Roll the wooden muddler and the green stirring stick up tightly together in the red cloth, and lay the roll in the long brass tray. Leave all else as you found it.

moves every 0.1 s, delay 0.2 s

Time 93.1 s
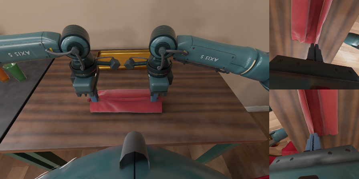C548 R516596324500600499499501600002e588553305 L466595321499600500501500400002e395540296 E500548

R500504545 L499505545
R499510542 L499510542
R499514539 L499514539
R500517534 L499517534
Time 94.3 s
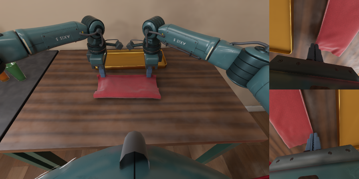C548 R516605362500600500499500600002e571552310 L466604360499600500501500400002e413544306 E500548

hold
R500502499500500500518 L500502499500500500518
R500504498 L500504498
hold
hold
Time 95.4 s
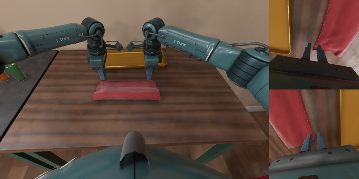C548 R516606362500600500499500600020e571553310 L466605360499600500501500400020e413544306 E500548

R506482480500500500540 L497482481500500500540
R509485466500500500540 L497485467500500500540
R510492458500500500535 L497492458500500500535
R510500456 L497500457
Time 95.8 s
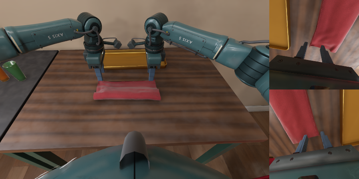C548 R518600356500600500499500600048e575551310 L465600354499600501501501400048e409542304 E500548

R506506466 L498506467
R503509478 L499509479
R501507490 L500507491
hold
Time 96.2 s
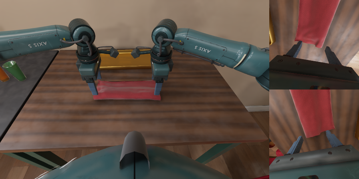C548 R521600340500600501499499600078e587553306 L463600338499600501500501400079e399541299 E500548

hold
L500500499
hold
R499501500500500500506 L500501500500500500506
R499505499 L500505500
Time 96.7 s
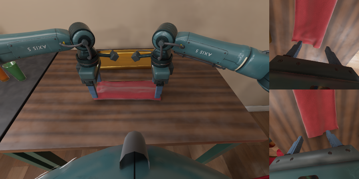C548 R521601338500600500499500600078e588554305 L463601337499600501501501400079e398542298 E500548

R499511498 L500510498
R500516498 L500516498
R500519499 L500520499e499505499
R500517499e499509498 L500518499
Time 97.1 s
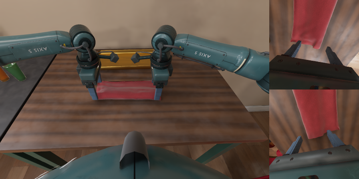C548 R521604338500600500499500600084e588555305 L464603336499600501501501400085e398543298 E500548

R500514499500500500460 L500513500500500500460
R500508500501500500460 L500508500501500500460
R500502501502500500460 L500502501502500500460
R500500501502500500460 L500500501502500500460
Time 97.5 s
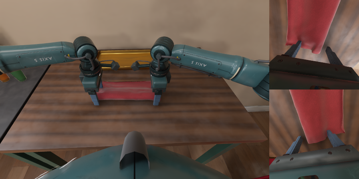C548 R521611338500600500499500600081e588559304 L463611336499600500501500400079e399546298 E500548

R500500502502500500460 L500500502502500500460
R500500502503500500490 L500500502503500500490
R500500502503500500490 L500499502503500500490
R500500502504500500490 L500499502503500500490
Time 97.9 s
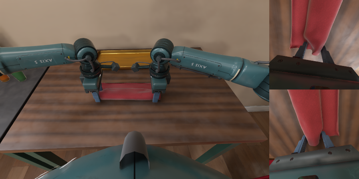C548 R521612338500600503499497600045e588559304 L464612337499600503501503400043e398547298 E500548

R500500502504500500490 L500500502504500500490
R501500502504500500490 L499501502504500500490
R501501503504500500490 L499501502504500500490
R500501502503500500490 L500501502504500500490
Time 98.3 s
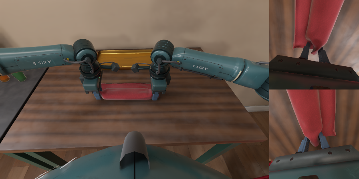C548 R521612339500600508499492600033e589559303 L464611337499600509501509400028e397546297 E500548

R500501502503500500490 L501500502504500500490
R500501502504500500493 L500500502503500500491
R500501502504500500493 L500500502503500500493
L500500501502500500495
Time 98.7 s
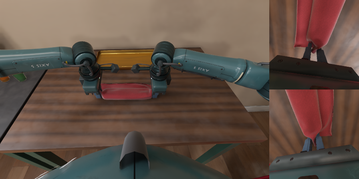C548 R521612340500599513499487599014e590559303 L464612338500599514501514401014e397546297 E500548

R500501501501500500500
hold
hold
hold
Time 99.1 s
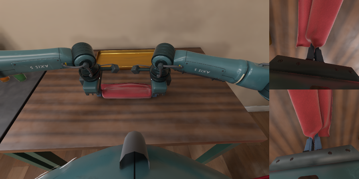C548 R521612340500598517499483598005e591559303 L464611339500598517501517402004e396546296 E500548

R500492502 L499492502501500501490
R500483505502500500500 L500483505502500501500
R499475511505500500500 L500475511504500500500
R499472517506500500500 L501471517506500500500
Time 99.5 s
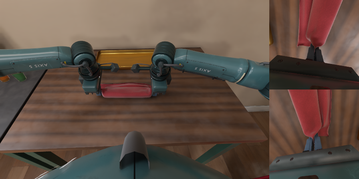C548 R521609341500598518499482598005e591559303 L464609339499598519500519402004e396546296 E500548

R499473519506500500500 L501473518506500500500
R499480516505500500500 L501480516505500500500
R499489509 L500489510
L500496503502500500500
